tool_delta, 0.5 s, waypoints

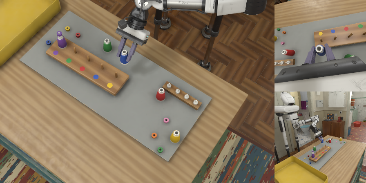R -32 1200 745, -33 76 -56, -86 0 51, 30. Camera 1319, 1 90 45, 100 -1 0

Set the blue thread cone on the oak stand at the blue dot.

R527565502491501509470
